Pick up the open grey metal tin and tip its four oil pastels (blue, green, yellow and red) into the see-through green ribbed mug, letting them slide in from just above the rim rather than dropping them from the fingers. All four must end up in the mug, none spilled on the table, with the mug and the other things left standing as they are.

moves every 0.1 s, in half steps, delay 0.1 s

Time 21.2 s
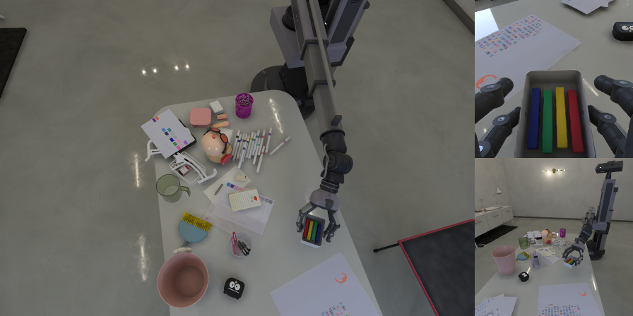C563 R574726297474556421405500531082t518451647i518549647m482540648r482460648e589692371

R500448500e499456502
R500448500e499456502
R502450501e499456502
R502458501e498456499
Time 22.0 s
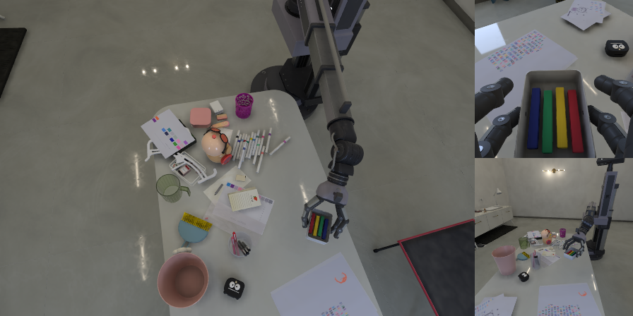C563 R574710297474557422405500531082t518451647i518549647m482540648r482460648e589675370

hold
hold
R478498517
R452498535500502500500
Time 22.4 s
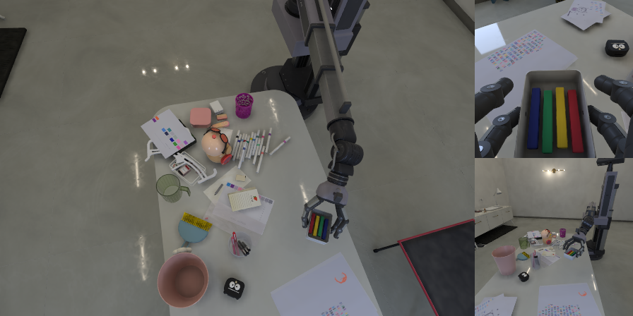C563 R574710298474557422405500531082t518451647i518549647m482540648r482460648e589675370

R428500551500504500500
R417500557500504500500
R407500560500506500500
R407500556500506500500
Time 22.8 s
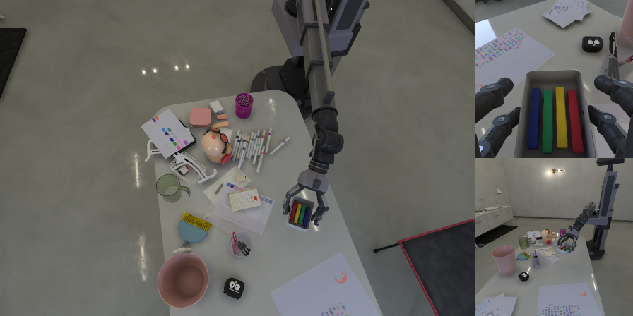C563 R555710311472557423406500534082t518451647i518549647m482540648r482460648e574675383

R405500550500506500500
R402500547502506501500
R401500544503504503500
R397500543504502506500
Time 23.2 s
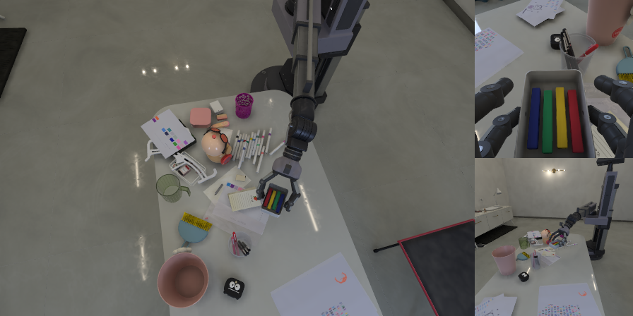C563 R536710320469557424407500538082t518451647i518549647m482540648r482460648e561675390

R396500539506500511500
R394500535509496516500
R398500530511492522500
R395500527512490524500
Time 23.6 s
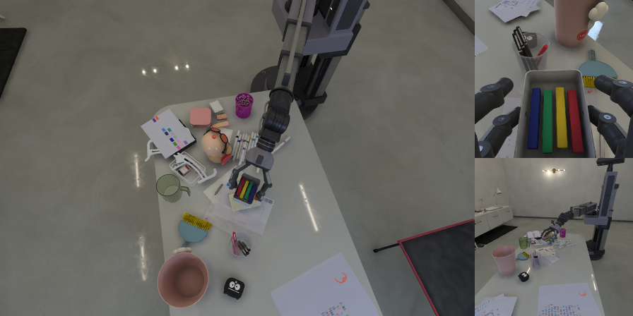C563 R513711328465558426407489535082t518451647i518549647m482540648r482460648e544675397

R392502524514490525500
R393502520514490525500
R393500516514490525500
R392500513516490524500
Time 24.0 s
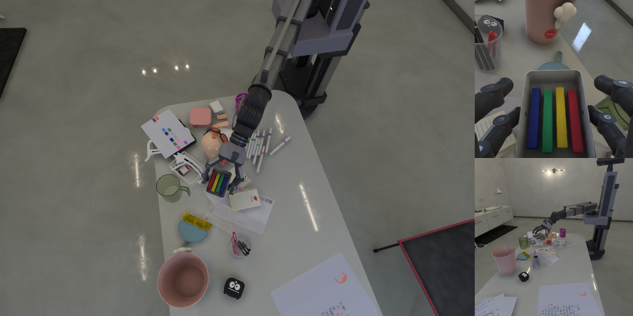C563 R487711334459558429409466524082t518451647i518549647m482540648r482460648e521675400

R391502508516488524500
R393502505515488523500
R390502501515490523500
R391500498516490524500
